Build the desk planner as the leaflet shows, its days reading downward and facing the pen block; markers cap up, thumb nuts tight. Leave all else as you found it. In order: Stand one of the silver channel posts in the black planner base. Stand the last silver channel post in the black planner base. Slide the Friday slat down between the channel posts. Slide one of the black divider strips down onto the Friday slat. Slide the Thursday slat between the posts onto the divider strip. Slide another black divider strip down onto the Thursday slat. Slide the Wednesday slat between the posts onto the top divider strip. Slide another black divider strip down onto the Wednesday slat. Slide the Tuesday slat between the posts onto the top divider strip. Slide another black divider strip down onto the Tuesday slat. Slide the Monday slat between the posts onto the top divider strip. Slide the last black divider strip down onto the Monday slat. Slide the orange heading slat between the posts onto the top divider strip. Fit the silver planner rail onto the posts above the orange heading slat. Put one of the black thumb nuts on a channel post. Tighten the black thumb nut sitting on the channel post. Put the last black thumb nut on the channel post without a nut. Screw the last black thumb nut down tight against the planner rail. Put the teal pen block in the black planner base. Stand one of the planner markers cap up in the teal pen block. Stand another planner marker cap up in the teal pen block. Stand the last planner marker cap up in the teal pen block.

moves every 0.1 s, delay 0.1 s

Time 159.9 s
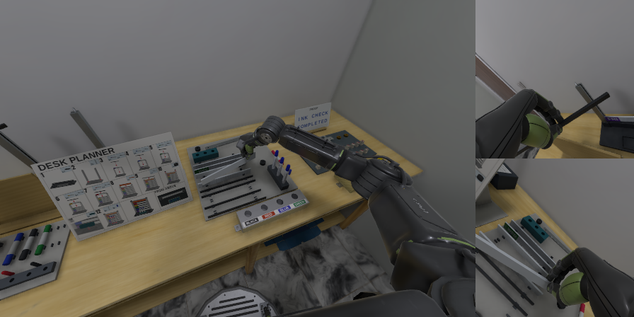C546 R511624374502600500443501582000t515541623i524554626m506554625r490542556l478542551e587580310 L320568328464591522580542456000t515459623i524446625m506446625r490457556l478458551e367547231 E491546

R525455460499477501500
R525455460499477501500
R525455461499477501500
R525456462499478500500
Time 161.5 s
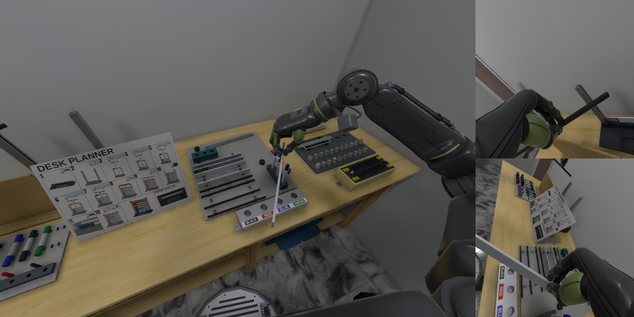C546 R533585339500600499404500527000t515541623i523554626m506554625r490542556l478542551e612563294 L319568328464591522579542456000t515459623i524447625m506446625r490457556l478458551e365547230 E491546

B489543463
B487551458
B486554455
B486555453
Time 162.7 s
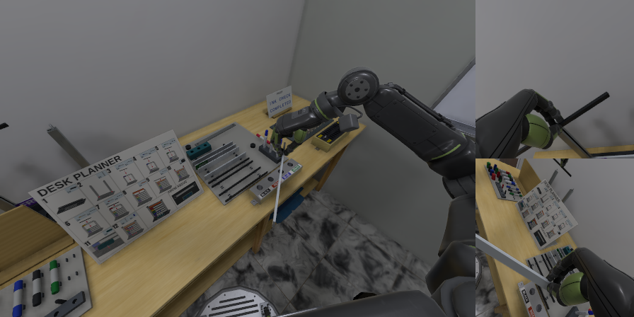C546 R534584340500600500404501527000t515541623i523554626m506554625r490542556l478542551e616563295 L321569329465591522580542456000t515459623i524447625m506446625r490457556l478458551e368546232 E491546

B486519480
Lt507457471 B479531468
L493501492501500499500 B473541459
B468548453
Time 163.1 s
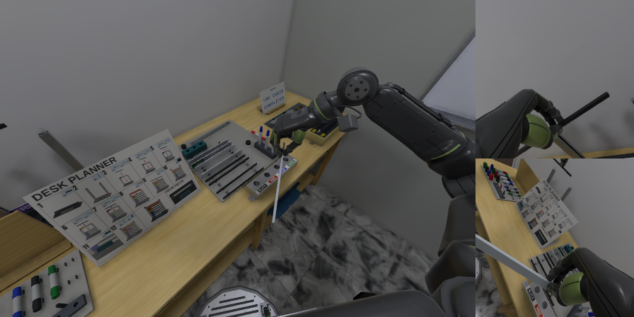C546 R533585338500600499404500527000t515541623i523554626m506554625r490542556l478542551e611563292 L319567328464591522579542456000t515459623i524447625m506446625r490457556l478458551e364547228 E491546

B466551450
B466551449
Rt509547466r500501499 L503499503 B468549451
B471544455
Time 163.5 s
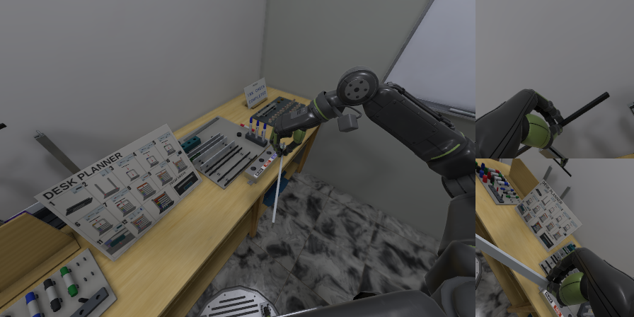C546 R533584340500600500404500527000t515541623i523554626m506554625r490542556l478542551e614563296 L319568329465591523580542456000t515459623i524447625m506446625r490457556l478458551e367547232 E491546

B476537462
B482527472
B488517483
B495506493
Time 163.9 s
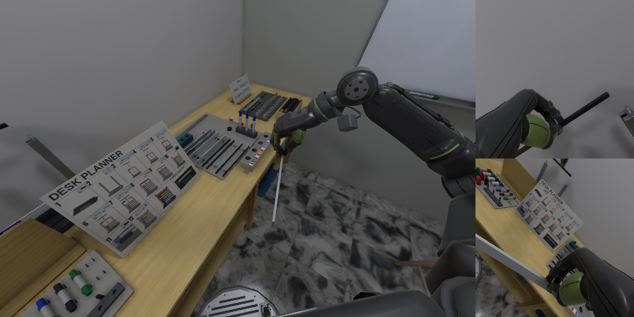C546 R534584340500600500404500527000t515541623i523554626m506554625r490543556l478542551e615563296 L320569329465591522580542456000t515459623i524447625m506446625r490457556l478458551e368547233 E491546

Lt507458472
hold
hold
hold
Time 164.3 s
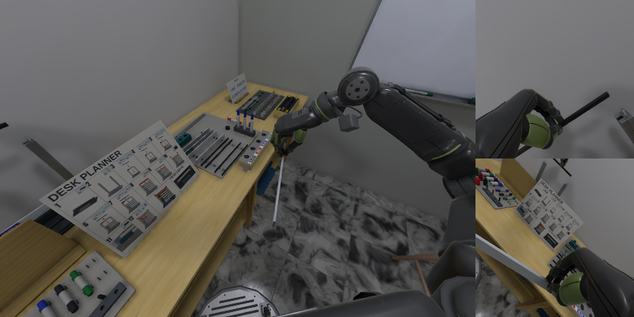C546 R534585340500600499404500527000t515541623i523554626m506554625r490543556l478542551e613563294 L320568329464591522579542456000t515459623i524447625m506446625r490457556l478458551e366546231 E491546

hold
hold
hold
hold
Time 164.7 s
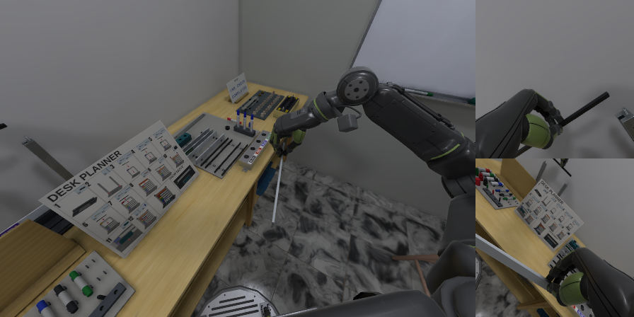C546 R533584339500600500404500527000t515541623i523554626m506554625r490543556l478542551e614563295 L320568329465591522580542456000t515459623i524447625m506446625r490457556l478458551e367547231 E491546

hold
E502500
E518497
E545490
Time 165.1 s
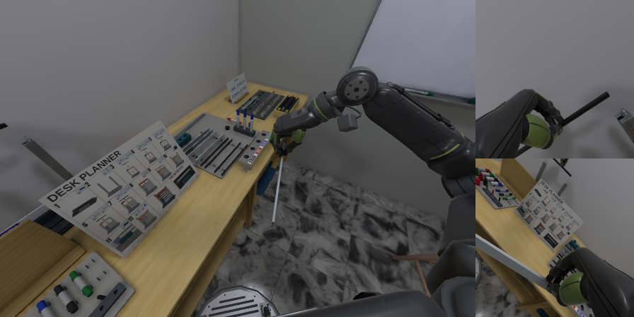C546 R533585339500600499404500528000t515541623i523554626m506554625r490543556l478542551e613563294 L320568329465591522579542456000t515459623i524447625m506446625r490457556l478458551e366547231 E491546

E579483
E609476
E631471
E642468
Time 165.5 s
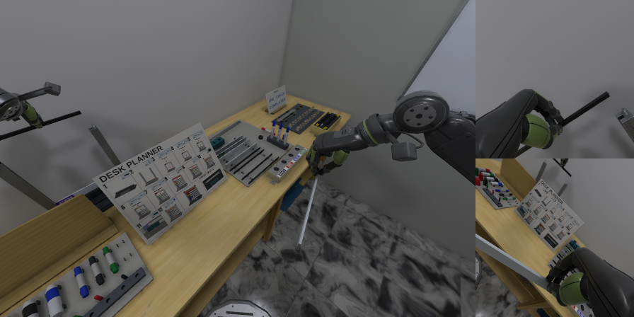C542 R562586325500600500415500553000t515541623i523554626m506554625r490543556l478542551e627564260 L354569374472591531564542436000t515459623i524447625m506446625r490457556l478458551e372548267 E507542

E642468
E629472
E604477
E570485
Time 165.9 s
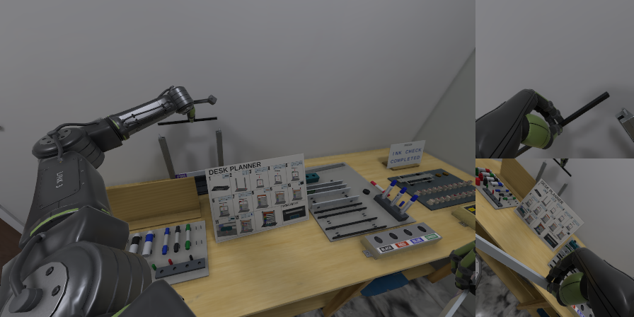C535 R606589271500600500461500592000t515541623i523554626m506554625r490543556l478542551e622567181 L463572430495591542516542411000t515459623i524447625m506446625r490457556l478458551e417551332 E542535

hold
hold
hold
hold
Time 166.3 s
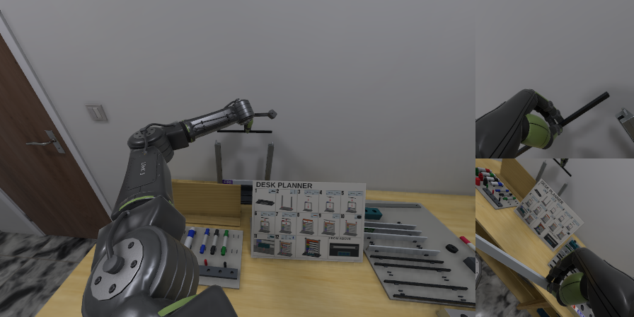C532 R613590245500600500484500599000t515541623i523554626m506554625r490543556l478542551e607568153 L512573433505591542494542409000t515459623i524447625m506446625r490457556l478458551e444552349 E555532

hold
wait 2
L500503500498500500500
L500509501496500500500
L501515503493501499500
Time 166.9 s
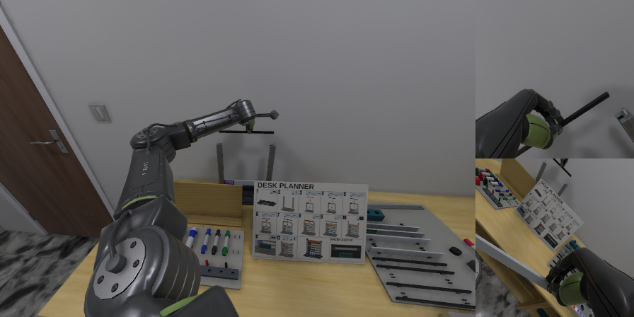C532 R613590244500600500484500599000t515541623i523554626m506554625r490543556l478542551e607568152 L513574433505591540494541409000t515459623i524447625m506446625r490457556l478458551e445552349 E556532

L501519504492501499500
L500516504493501500500
L501512502495501500500
L501505500
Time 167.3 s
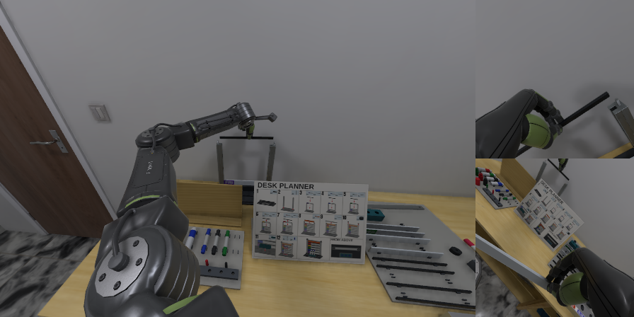C532 R613590244500600500484500599000t515541623i523554626m506554625r490543556l478542551e607568152 L513582435506595530493531405000t515459623i524447625m506446625r490457556l478458551e447552350 E556532

Rt508547467i492471482 L500500499499500499500
hold
hold
L499499497505500501500
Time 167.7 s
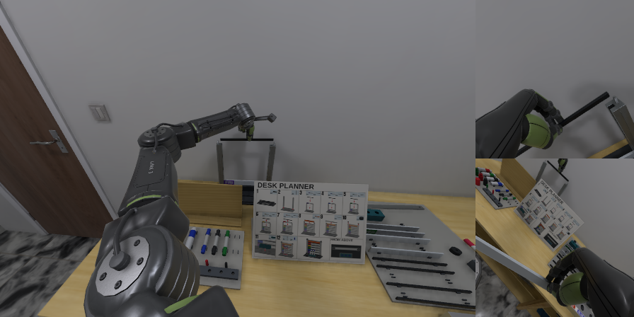C532 R613590244500600500484500599000t515541623i524553625m506554625r490543556l478542551e606568152 L514584435507596528493528404000t515459623i524447625m506446625r490457556l478458551e448552350 E556532

Ri492472484 L498500495509499501500
L498502494512499501500
L498502494514499502500
L498502493515499502500
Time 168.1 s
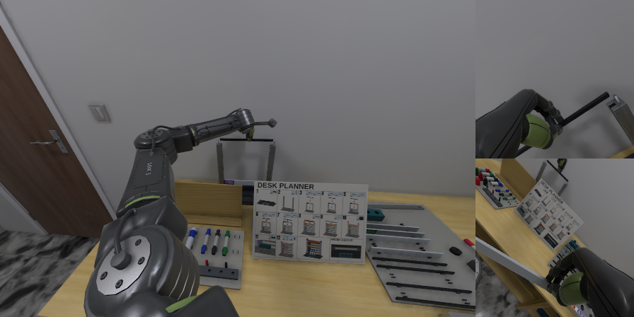C532 R613590244500600500484500599000t515541623i524553626m506554625r490543556l478542551e606568152 L513585435506592538493539408000t515459623i524447625m506446625r490457556l478458551e445554349 E556532

L498502493514499501500
L499501494512499501500
Ri492471483 L499501495510499501500
L499503497506500501500
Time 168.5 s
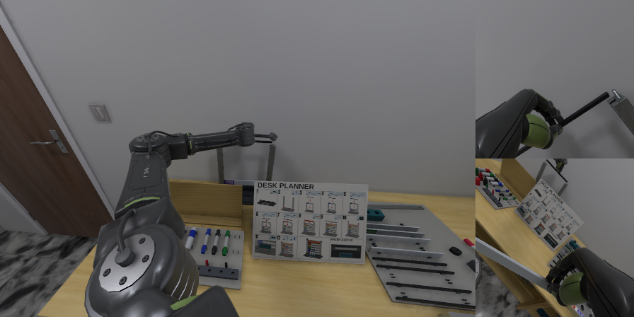C532 R613590244500600500484500599000t515541623i524553626m506554625r490543556l478542551e607568152 L513586433503582557494557418000t515459623i524447625m506446625r490457556l478458551e442556348 E556532

L499504498502500500500
L499505499
L500505499
L502502498
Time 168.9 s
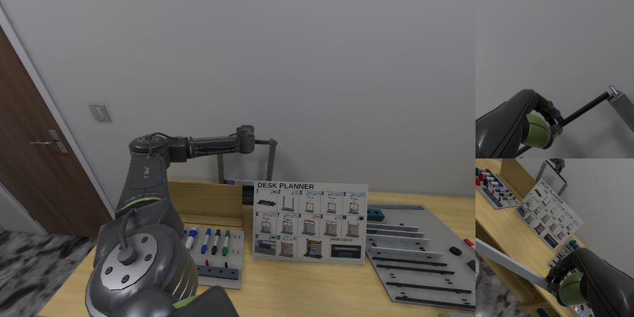C532 R613590244500600500484500599000t515541623i524553626m506554625r490543556l478542551e607568152 L512588433502579561494561421000t515459623i524447625m506446625r490457556l478458551e441557348 E556532

L504500498
L503501498500500499500
L501502499500500498500
L499501499499500498500
